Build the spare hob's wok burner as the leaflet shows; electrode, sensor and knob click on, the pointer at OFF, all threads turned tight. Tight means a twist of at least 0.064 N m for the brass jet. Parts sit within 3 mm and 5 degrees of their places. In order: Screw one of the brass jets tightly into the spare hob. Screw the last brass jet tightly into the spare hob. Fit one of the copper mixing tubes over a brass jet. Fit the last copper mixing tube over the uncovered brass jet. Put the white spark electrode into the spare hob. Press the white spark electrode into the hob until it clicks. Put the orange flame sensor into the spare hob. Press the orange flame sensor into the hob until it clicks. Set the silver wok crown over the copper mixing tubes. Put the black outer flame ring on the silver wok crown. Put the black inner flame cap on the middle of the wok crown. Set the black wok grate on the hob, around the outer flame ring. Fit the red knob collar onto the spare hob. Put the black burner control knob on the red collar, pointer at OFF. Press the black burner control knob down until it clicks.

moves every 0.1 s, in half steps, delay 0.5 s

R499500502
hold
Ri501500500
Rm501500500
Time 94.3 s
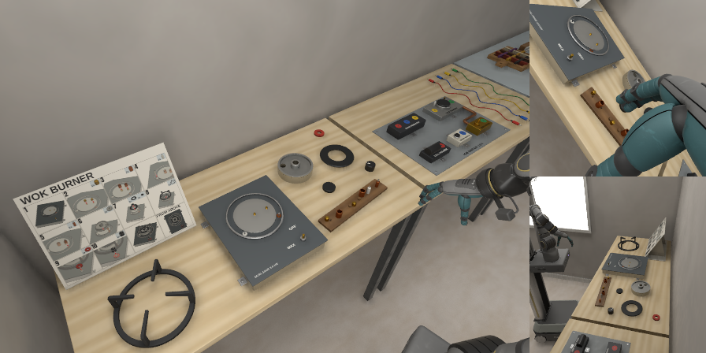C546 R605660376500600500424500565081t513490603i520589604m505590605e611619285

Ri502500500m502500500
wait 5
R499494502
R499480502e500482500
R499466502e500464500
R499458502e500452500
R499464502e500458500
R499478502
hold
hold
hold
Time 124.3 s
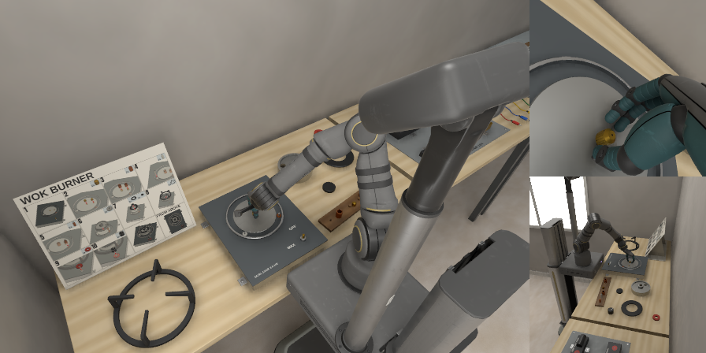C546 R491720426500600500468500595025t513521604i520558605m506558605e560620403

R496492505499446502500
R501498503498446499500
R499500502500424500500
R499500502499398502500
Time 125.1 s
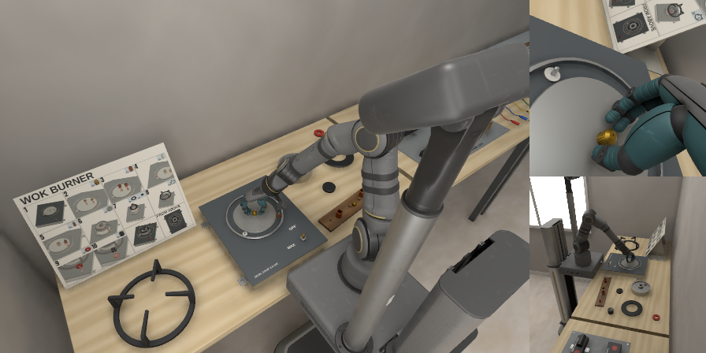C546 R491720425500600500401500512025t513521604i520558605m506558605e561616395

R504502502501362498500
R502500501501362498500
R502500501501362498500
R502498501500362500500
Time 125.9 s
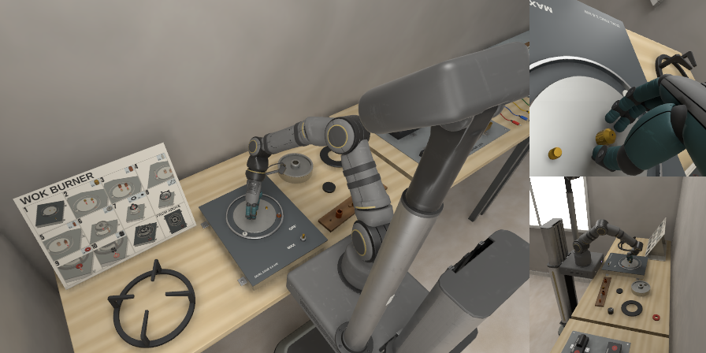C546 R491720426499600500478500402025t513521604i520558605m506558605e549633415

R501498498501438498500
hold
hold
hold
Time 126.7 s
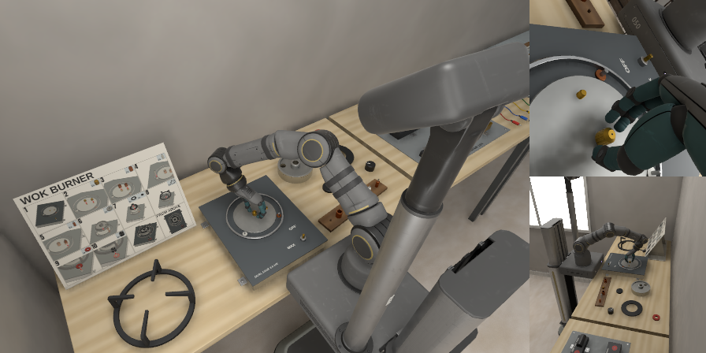C546 R491720426500600499586499449025t513521604i520558605m506558605e534642413

hold
hold
R502500501
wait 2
R502500501501500503500m500499500
R502502501t500504500i500496500m500496500
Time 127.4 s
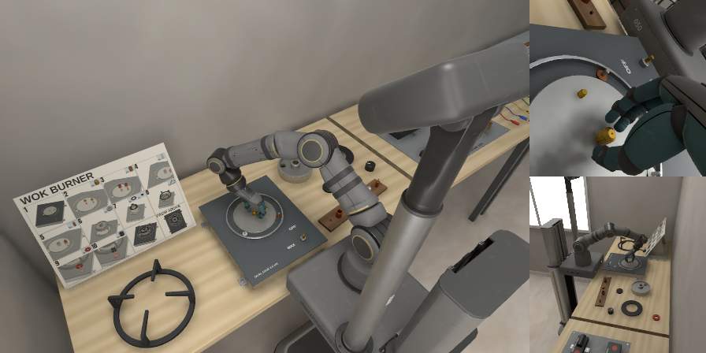C546 R491720426501600500586499449025t513521604i520558605m506558605e534642413

hold
Ri500496500m500496500
Rt500503500i500496500m500496500
R500500500500504500500t500503500i500496500m500496500
R500500500500522500500i500496500m500496500
R502500501500548500500t500503500i500496500m500495500
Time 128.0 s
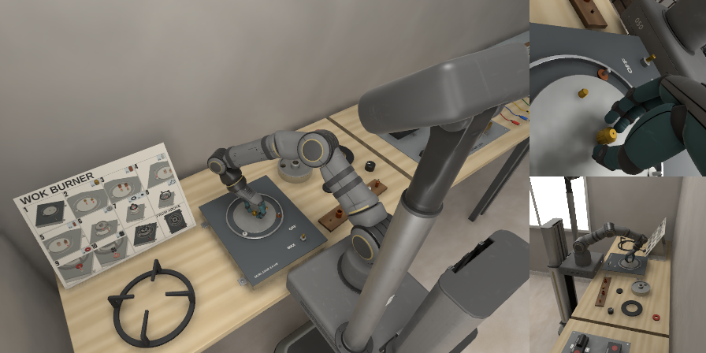C546 R491721426500600500586500449021t513523604i520556605m506556605e534641413

R502500501500582500500t500503500i500496500
R502498501499612502500t500499500i500499500m500501500
R501498503497630501500t501505499i499498499m500499499
R501498503497638501500t502512496i499496498m499496497
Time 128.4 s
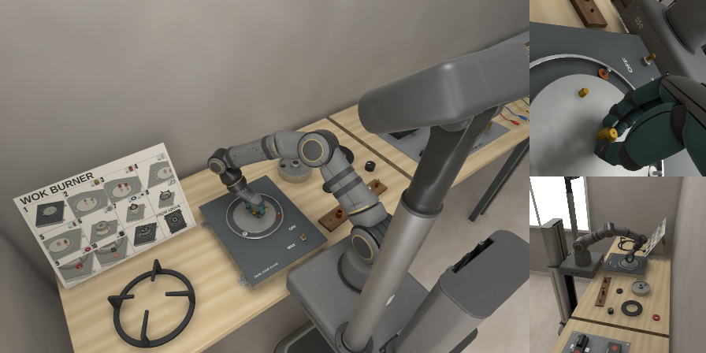C546 R491721426499600500586501448012t513526604i520551605m506551605e534641413

R501498503497640501500t502518494i499493497m499493497
R502498501497640501500t502516494i499493497
R503498499497640501500i498492497
R501498498497640501500m500494498
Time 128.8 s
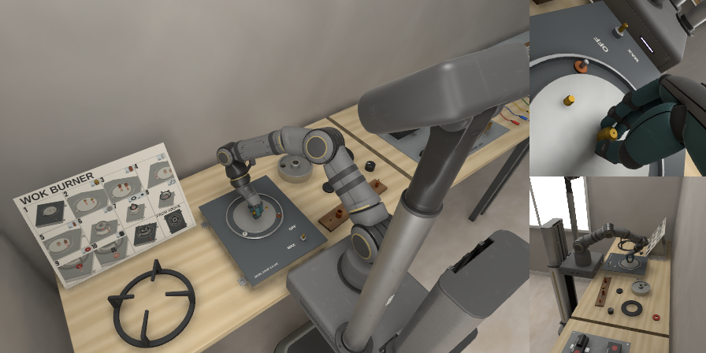C546 R491721425499600501551501414010t512526604i520549606m506549605e538641415

R501496498498640499500t504515495m500495498
R501496498498640499500
R501498498497640501500
R501498498499636502500
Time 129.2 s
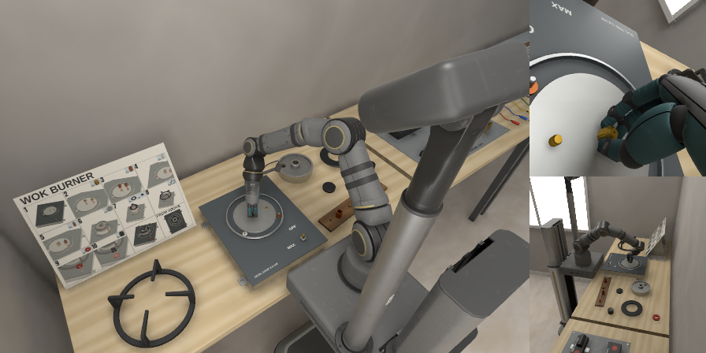C546 R491721426499600501473500404005t512529604i520548605m505546604e549634416

R501498498500618500500
R501498498499598497500
R502502496499584497500
R502500496498588499500
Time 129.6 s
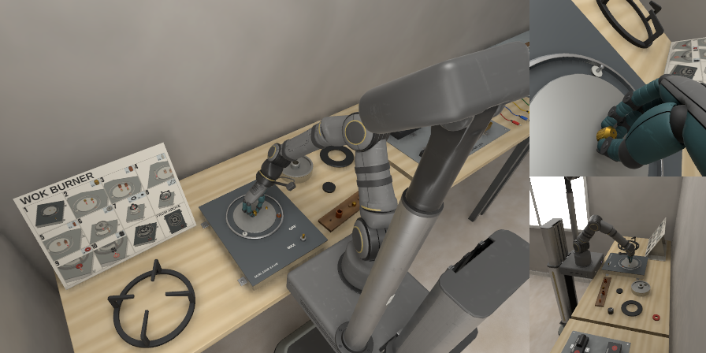C546 R491721426499600500411499455005t512529604i520548605m505545604e559623407

R501498498498604499500
R498496499499622502500
R496496498501632503500
R496496498501638503500
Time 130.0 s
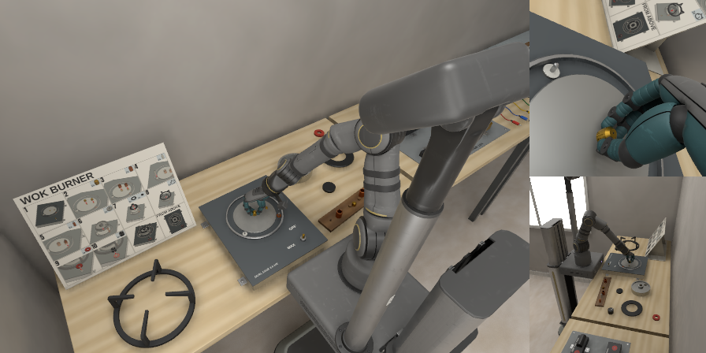C546 R491721426499600500402499521005t512529604i520548605m505545604e563617398

R497496501500638500500e414536532
R497498501500638500500
R497498501498638499500
R497498501500640500500
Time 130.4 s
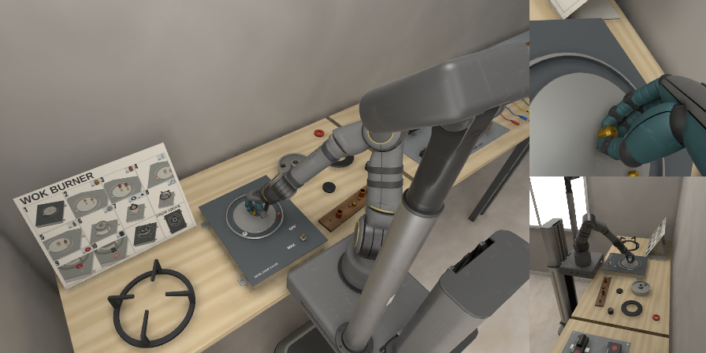C546 R491721426500600499433500575005t513530604i520549605m505546604e568619403

R497498501500640500500
R497498501500640500500e433564524
R499498502498640499500
R499498502498640499500
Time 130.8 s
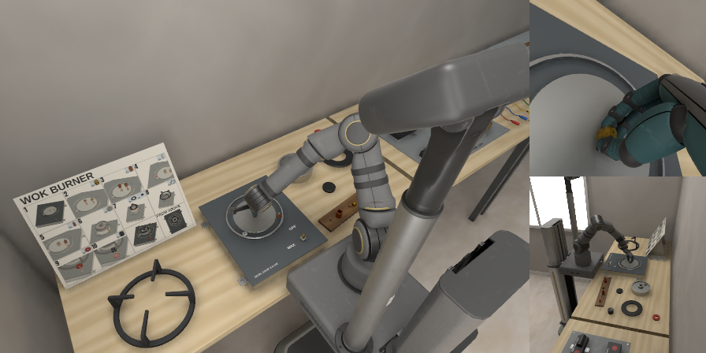C546 R491721426499600500508500600005t513529604i520549605m505545604e555624408

R499498502498640499500
R499498502500638500500t502516494i498491497m500497499e489548528
R501498503500638500500
R501498503500630500500
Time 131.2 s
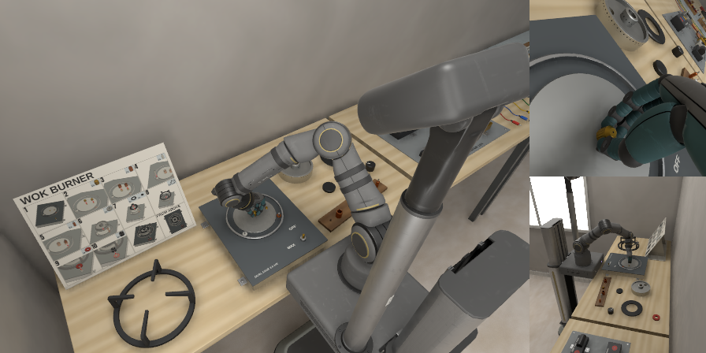C546 R491721425499600500578501562005t513529604i520549605m505545604e542634412

R501498503500608500500
R501496503500578500500
R501498503499544502500
hold
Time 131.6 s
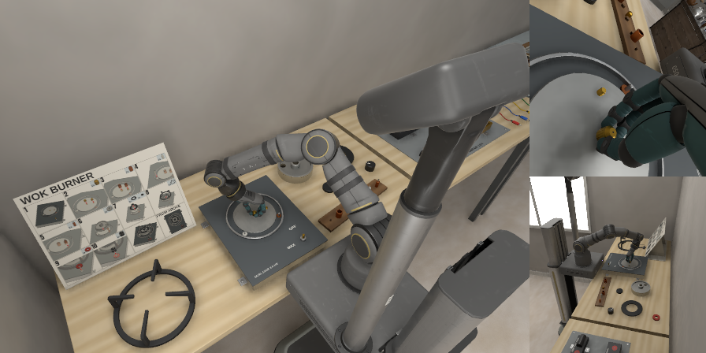C546 R491721425499600500599501486005t513529604i519549605m505545604e536643416

R502498501
hold
Rt506517494
Rt505514495i499493497m500497498
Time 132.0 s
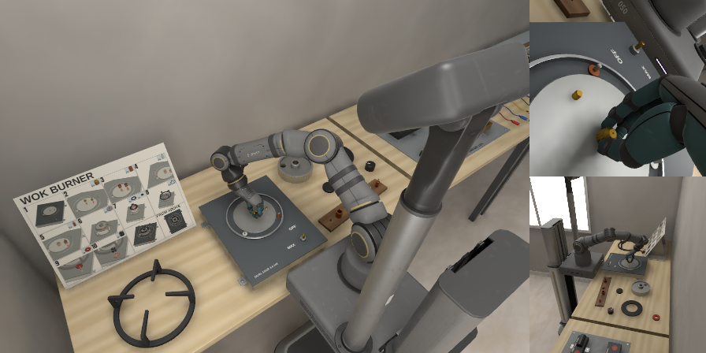C546 R491721426500600500574500433005t511529604i519548605m505545604e539646420

Rt502505498i500497499m500499499
Rt500499500i500501500m500501500
Ri500502500m500502500
Rt500499500i500503500m500502500
R500498504502494501500t500499500i500503500m500503500
R500498504502486501500t501496499i500505500m500506500
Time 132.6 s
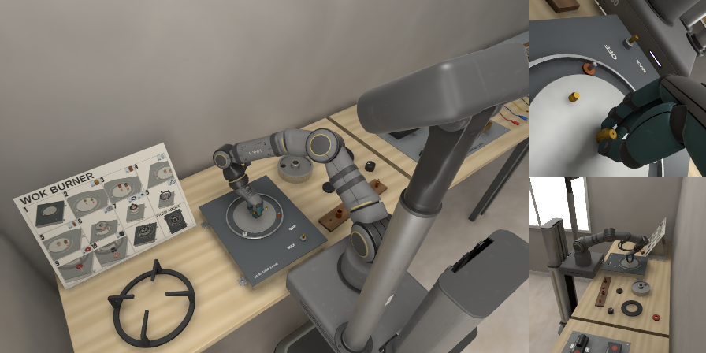C546 R491721425500600499570500429006t510528604i519548605m505545604e540646420

R501500503502468501500t502494500i500507500m500510501
R499500502502448501500t502496500
R500500500502416501500
R500498500500388500500t501499500m501502500
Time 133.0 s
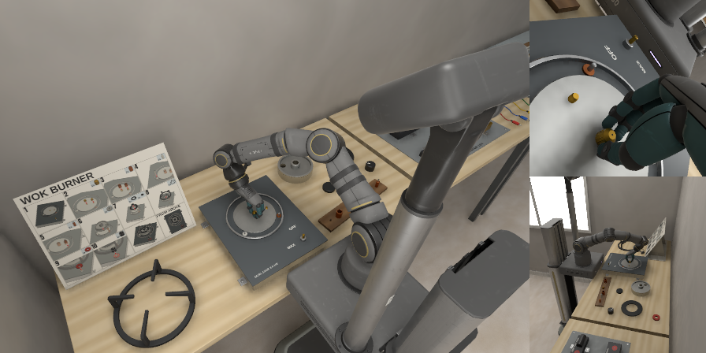C546 R491721425500600500571500429010t510526604i519550605m505547604e540646420

R500498500501370498500
R500498500501362498500
R500498500503360499500e519458483
R502498501503358499500i501500500
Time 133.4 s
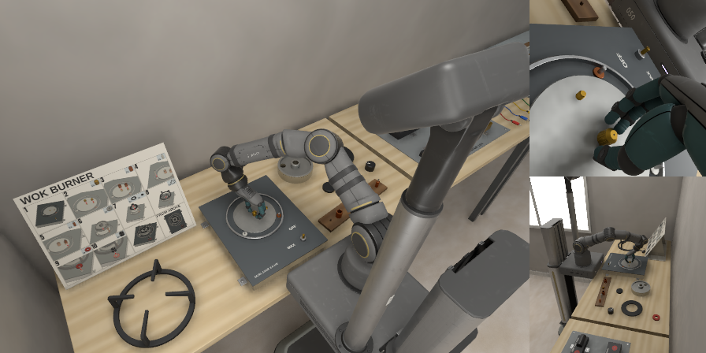C546 R491721426499600501584501445023t512521604i519557605m505557605e539646419

R502498501502358501500
R502498501501360498500
R502500501501360498500
R502500501501362498500
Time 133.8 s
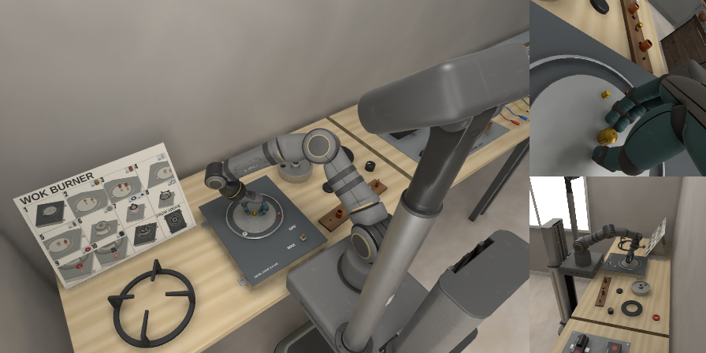C546 R491721426499600500599501516025t512521604i519558605m506558605e537642416

R503500499501380498500e576454479
R503500499501404498500
R501500498500440500500
hold
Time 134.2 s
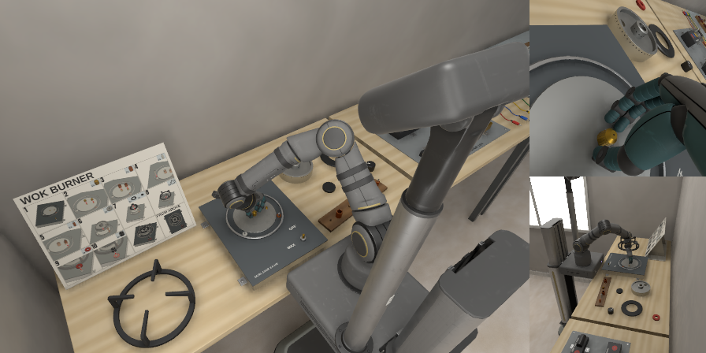C546 R491721426499600501555500584025t512520604i520558605m506558605e544633413

hold
hold
R501498503500500500500
hold
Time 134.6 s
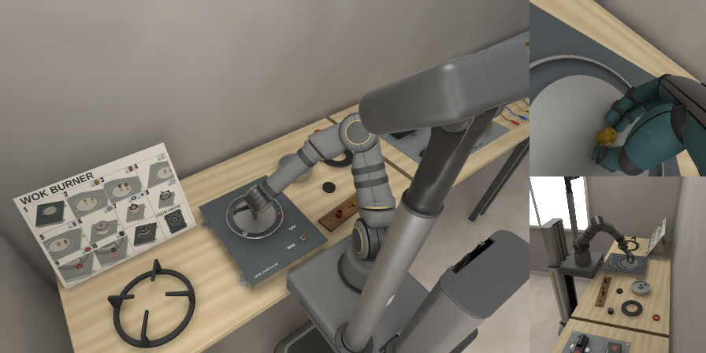C546 R491721426500600501490499600025t512520604i520558605m506558605e556625409

hold
Rt500504500i500496500m500495500
R501500503498500499500
Ri500496500m500495500
R501502503t500503500i500496500m500495500
Rt500503500i500496500m500495500
Rt500503500i500496500m500495500
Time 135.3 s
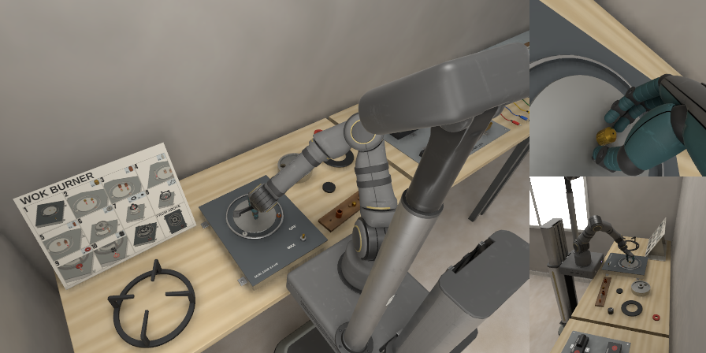C546 R491721426499600501482499598025t512520604i520558605m506558605e558624408

R501502498t500503500i500496500
R502502496500504500500i499499499
R502502496500524500500t501509497i499497498m499496497
R499502497500550500500t502515495i498494498m499492496
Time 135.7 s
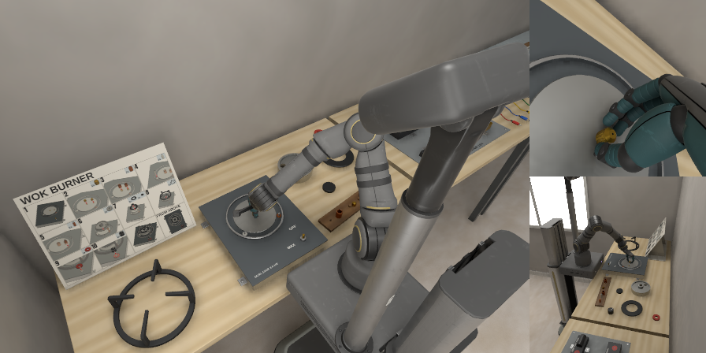C546 R491721426500600500482500598015t512524604i520553605m506552605e559624408

R498502499500588500500t502516494i498491497m499492496
R496500500500616500500t503517494i498490497m499491496e425550524
R496500500500636500500t504519492i498490496m499490495
R496500500498642499500
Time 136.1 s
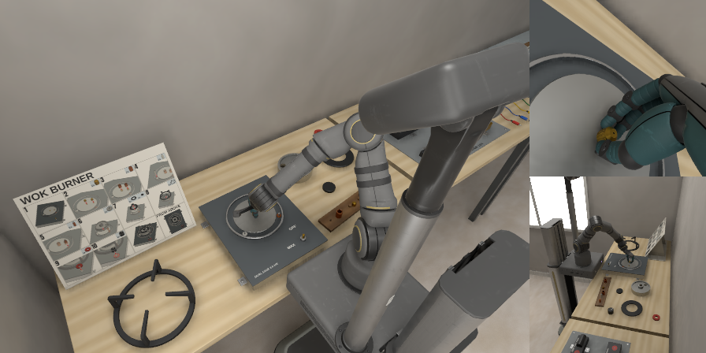C546 R491721426500600500483500599009t512527604i520549605m506548606e558624408

R497500501498644499500
R497500501498644499500t507517493m501489494
R498500504501646498500
R498500504501646498500t510516493m501489494
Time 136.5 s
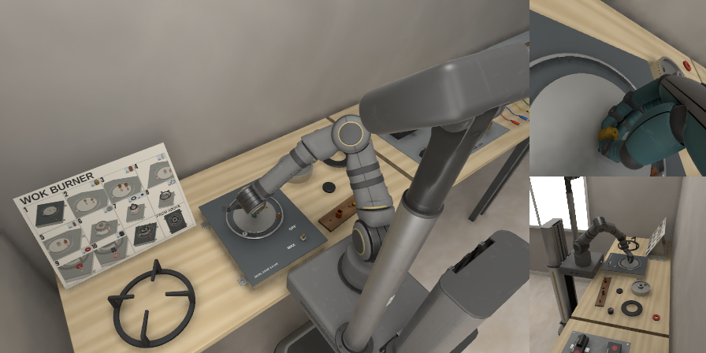C546 R491721426499600500524500597006t511529603i520548605m505548605e550628411

R496500505500646500500t512516493m499487493
R497500507500642500500
R497500507500622500500
R498498508500598500500t512514494i498488495m501491495
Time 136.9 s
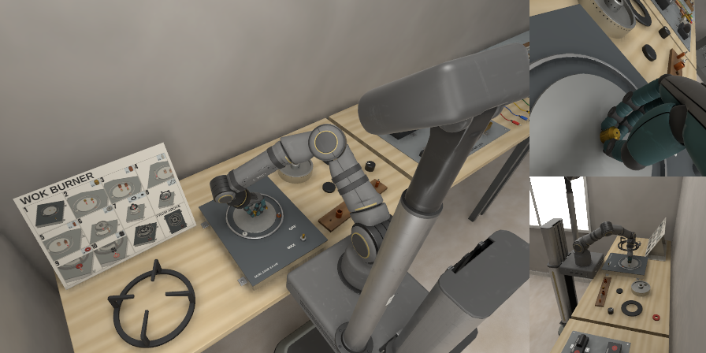C546 R490721426499600500588501548003t507531602i520547604m504548605e539639414

R500498509500562500500i498489496m501497499
hold
Rt506516494i496488496m501494498
hold
